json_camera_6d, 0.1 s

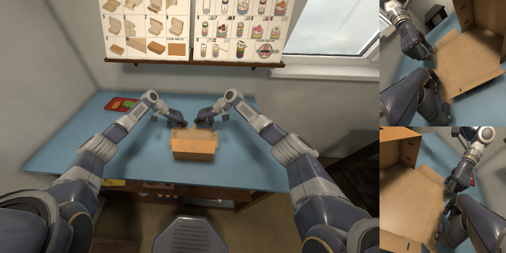R 76 -1 728, -4 66 75, -98 -15 8, 10, tips 18 29 106, 18 65 107, 6 43 74, -10 40 66, -21 39 59. L -72 10 753, 4 67 75, -100 5 1, 29, tips 16 -16 107, 16 -77 108, 6 -44 74, -10 -40 66, -22 -39 60. Base. Head 4 48. Camera 574, 0 -67 -74
{"right": {"position": [0.076, -0.001, 0.728], "rotation": [-0.170, 0.732, -0.660, -0.985, -0.155, 0.081], "gripper": 0.010, "thumb": [0.018, 0.029, 0.106], "index": [0.018, 0.065, 0.107], "middle": [0.006, 0.043, 0.074], "ring": [-0.010, 0.040, 0.066], "little": [-0.021, 0.039, 0.059]}, "left": {"position": [-0.072, 0.010, 0.753], "rotation": [0.031, 0.745, -0.666, -0.999, 0.047, 0.007], "gripper": 0.029, "thumb": [0.016, -0.016, 0.107], "index": [0.016, -0.077, 0.108], "middle": [0.006, -0.044, 0.074], "ring": [-0.010, -0.040, 0.066], "little": [-0.022, -0.039, 0.060]}, "base": [0.000, 0.000, 0.000], "head": [0.071, 0.836]}

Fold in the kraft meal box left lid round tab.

{"right": {"position": [0.069, 0.016, 0.748], "rotation": [-0.186, 0.730, -0.658, -0.982, -0.160, 0.101], "gripper": 0.010, "thumb": [0.018, 0.029, 0.106], "index": [0.018, 0.064, 0.107], "middle": [0.006, 0.043, 0.074], "ring": [-0.010, 0.041, 0.066], "little": [-0.021, 0.039, 0.059]}, "left": {"position": [-0.089, 0.011, 0.755], "rotation": [0.013, 0.744, -0.668, -0.999, 0.040, 0.026], "gripper": 0.023, "thumb": [0.016, -0.020, 0.107], "index": [0.016, -0.074, 0.108], "middle": [0.006, -0.044, 0.074], "ring": [-0.010, -0.040, 0.066], "little": [-0.021, -0.039, 0.060]}, "base": [0.000, 0.000, 0.000], "head": [0.071, 0.836]}
